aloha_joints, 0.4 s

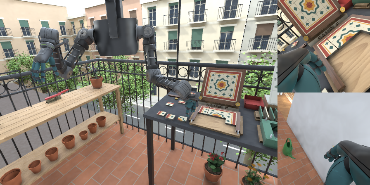R joints 33 26 -14 116 25 -104 23, 557 -244 375, 0 0 -100, 100 0 0, 96, tips 15 -12 123, 21 106 124, 4 106 125, -13 107 122. L joints 14 4 26 82 -38 -110 110, 388 513 63, 1 1 -100, 81 -59 1, 62, tips 15 -9 124, 23 -86 126, 6 -85 125, -10 -40 66. Torso joints 487. Base. Camera 1209 273 533, -93 -10 -36, -8 99 -6
[0.244, 0.064, 0.457, 1.425, -0.657, -1.924, 1.912, 0.64, 0.015, -0.009, 0.124, 0.023, -0.086, 0.126, 0.006, -0.085, 0.125, -0.010, -0.040, 0.066, 0.579, 0.456, -0.243, 2.019, 0.435, -1.808, 0.406, 1.00, 0.015, -0.012, 0.123, 0.021, 0.106, 0.124, 0.004, 0.106, 0.125, -0.013, 0.107, 0.122, 0.487, 0.000, 0.000, 0.000]

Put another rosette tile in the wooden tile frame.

[0.296, -0.033, 0.526, 1.363, -0.701, -2.006, 2.149, 0.65, 0.015, -0.009, 0.124, 0.024, -0.086, 0.125, 0.006, -0.085, 0.125, -0.010, -0.040, 0.065, 0.578, 0.455, -0.242, 2.019, 0.435, -1.808, 0.407, 1.00, 0.015, -0.012, 0.123, 0.021, 0.106, 0.124, 0.004, 0.106, 0.125, -0.013, 0.107, 0.122, 0.487, 0.000, 0.000, 0.000]
